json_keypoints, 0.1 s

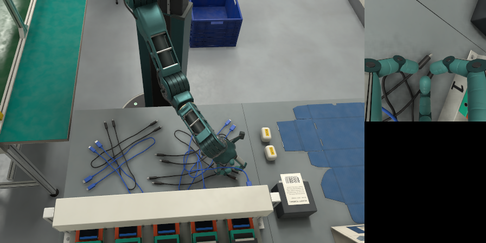R 387 502 25, 7 53 -85, 91 31 26, 20, tips 0 -20 136, 15 9 136, -15 8 136. Base. Camera 887 429 1086, -50 -15 -85, -35 94 4
{"arm": {"points": [379.1, 438.4, 126.4, 368.8, 495.5, 19.5, 405.2, 507.8, 29.9], "thumb": [0.0, -20.5, 135.9], "index": [14.9, 8.6, 135.9], "middle": [-14.7, 8.5, 135.9]}, "base": [0.0, 0.0, 0.000]}

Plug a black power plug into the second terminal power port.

{"arm": {"points": [379.0, 438.6, 108.7, 368.3, 495.5, 1.6, 406.0, 508.1, 12.5], "thumb": [0.0, -19.1, 136.7], "index": [16.8, 9.5, 136.7], "middle": [-16.5, 9.4, 136.7]}, "base": [0.1, 0.0, 0.000]}
